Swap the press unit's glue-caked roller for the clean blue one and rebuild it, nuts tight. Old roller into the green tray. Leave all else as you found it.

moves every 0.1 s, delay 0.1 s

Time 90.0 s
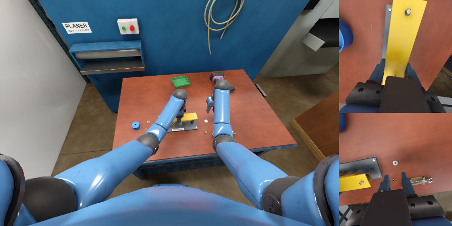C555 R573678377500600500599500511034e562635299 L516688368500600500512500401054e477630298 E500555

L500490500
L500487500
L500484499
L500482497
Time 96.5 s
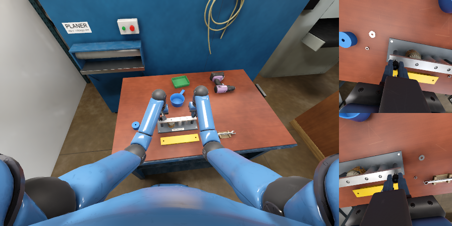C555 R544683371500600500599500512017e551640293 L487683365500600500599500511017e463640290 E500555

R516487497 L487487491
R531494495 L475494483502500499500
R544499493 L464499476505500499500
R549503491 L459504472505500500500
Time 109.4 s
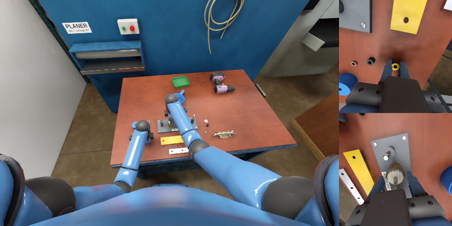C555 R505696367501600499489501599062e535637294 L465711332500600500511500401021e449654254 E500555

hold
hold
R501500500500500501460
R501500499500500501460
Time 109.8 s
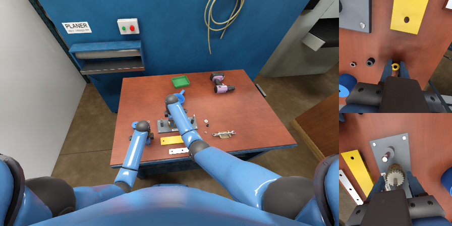C555 R504697367500600500489500599062e535637293 L465711332500600500512500401021e449654253 E500555

R500499499500500500460
hold
hold
R500500500500500500460
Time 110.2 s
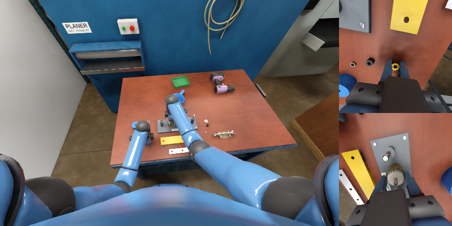C555 R505697367500600500489500599046e535637293 L465711332500600500512500401021e449654253 E500555

R500500500500500500490
R500500500500500500490
R500500500500500500490
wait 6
R500501500
hold
hold
L500500500500500500511
hold
hold
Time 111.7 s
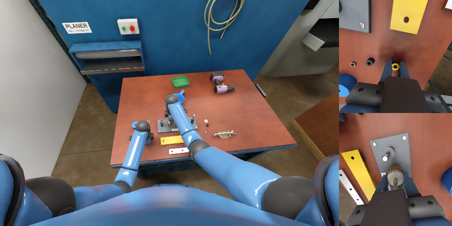C555 R505697367500600500489500599044e535637293 L465711332500600500512500401021e449654253 E500555

hold
hold
hold
R500497500 L500493501
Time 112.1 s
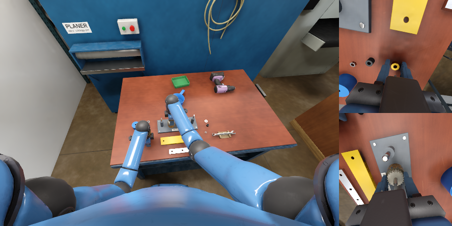C555 R504697367500600500489500599044e535637293 L465711332500600500512500401032e449654253 E500555

R500489500 L500481501
R500481500 L500468500
R500476500 L500457499
R501471500 L501452501502500500500
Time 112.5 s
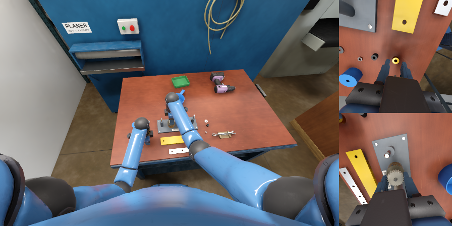C555 R505692367500600500489500599044e535637293 L465701332500600500512500401032e449654254 E500555

R503466500 L502451504506500499500
R514470500 L509458510507500498507
R531483501 L521471518506500498500
R545494501 L530483526503500499516
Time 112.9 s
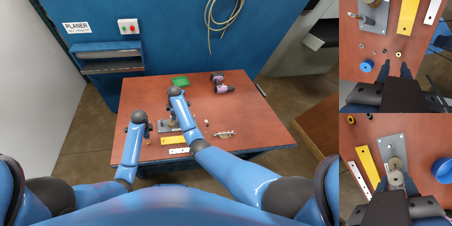C555 R509679367500600500489500599044e536637294 L468681335502600509512508401032e451653257 E500555

R552499502 L535493530499500500500
R554500503 L538499532496500501517
R554500502 L538500531494500501500
R553500501 L536500531494500501508
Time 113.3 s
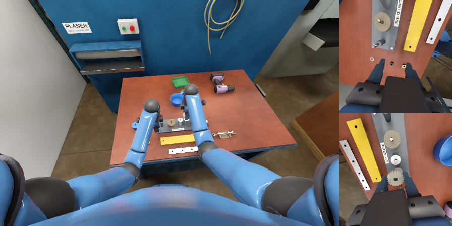C555 R532678368499600500489500599044e545640292 L483678348501600506512506401057e456649272 E500555

R553500501 L536499531496500501500
R553499502 L535503530498500500508
R553499501 L533511528
R547500501 L526523522
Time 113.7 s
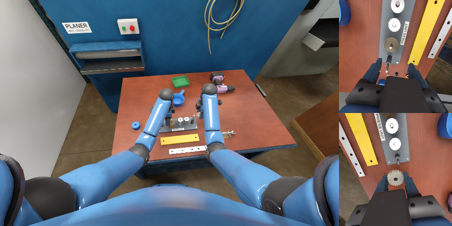C555 R556678369500600499489500599044e555641292 L499680362500600499512499401073e467640289 E500555

R536500501 L514537512
R522499501 L505542504
R508499500 L500537501
L498529500
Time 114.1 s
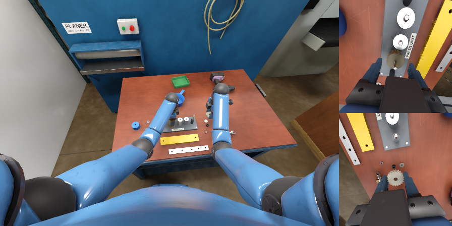C555 R570678369500600499489501599044e560640293 L505695367500600499512499401073e471635294 E500555

L498520499
L499511499
L500505499
hold
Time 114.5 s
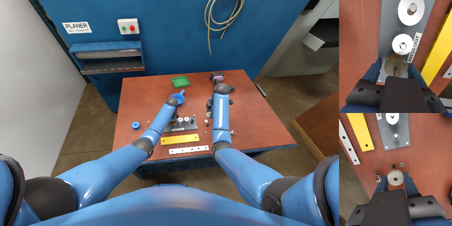C555 R570678369500600500489500599044e561640293 L505703367500600500512500401073e471635295 E500555

hold
L500499500500500500460
L500499500500500500460
L500500500500500500460
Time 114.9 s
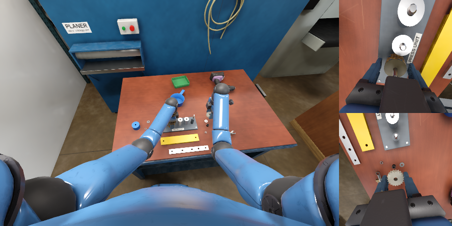C555 R570678369500600500489500599044e561640293 L505703367500600500512500401073e471635295 E500555

hold
L500499500500500500460
L500499500500500500460
L500499499500500500490
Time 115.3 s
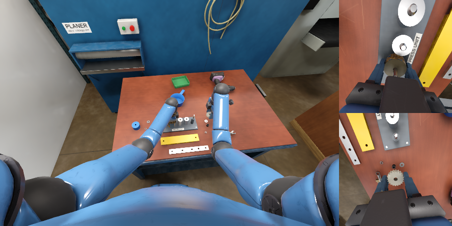C555 R570678369500600499489500599044e561640293 L505703367500600500512500401055e471635295 E500555

L500499499500500500490
L500500500500500500490
hold
hold
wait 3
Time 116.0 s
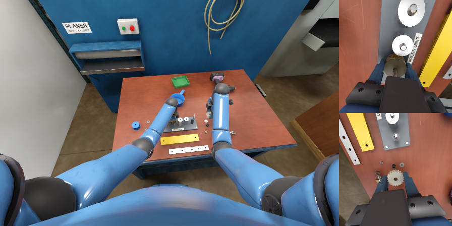C555 R570678369500600500489500599044e561640293 L505703367500600500512500401055e471635295 E500555

L499490500
L499479500
L500472500
L500470500
